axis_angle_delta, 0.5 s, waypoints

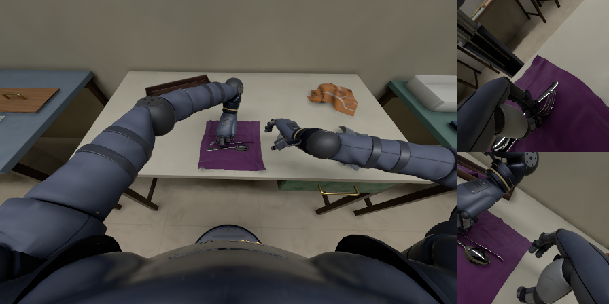R 483 -166 932, 22 21 -95, 95 15 26, 59, tips 15 10 124, 23 84 125, 6 84 125, -10 40 66, -21 39 60. L 521 23 862, 0 0 -100, 96 -27 0, 0, tips 15 -40 124, 24 -53 125, 7 -54 125, -10 -43 56, -22 -42 51. Base. Head 0 57. Camera 120 0 1401, 54 0 -84, 0 -100 0

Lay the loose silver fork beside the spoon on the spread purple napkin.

right position: -0.1 0.0 0.0; rotation: -0.06 1.00 -0.01 0.6; gripper: 5.9; thumb: 0.0 0.0 0.0; index: 0.0 0.0 0.0; middle: 0.0 0.0 0.0; ring: 0.0 0.0 -0.1; little: 0.0 0.0 0.0
left position: 0.2 -0.1 0.0; rotation: 0.00 -0.04 1.00 0.7; gripper: 1.2; thumb: 0.0 0.7 0.0; index: 0.0 -0.8 0.0; middle: 0.0 -0.7 0.0; ring: 0.0 0.1 0.3; little: 0.1 0.2 0.2
base: 0.0 0.0 0.0
